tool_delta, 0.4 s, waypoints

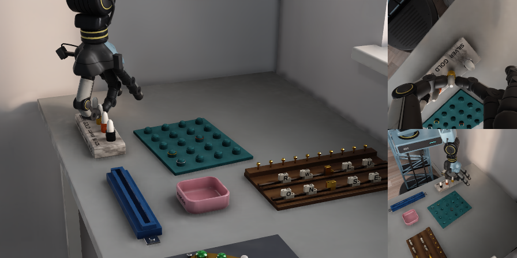R -213 560 1386, 2 100 3, 45 -4 89, 13, tips 0 -21 158, 30 118 162, 0 15 161, -30 118 162. Base. Camera 1390, 0 40 92, 100 0 0

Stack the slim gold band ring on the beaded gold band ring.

R498501479500500500502t500499500i500500500m500501500r500500500 B500500500
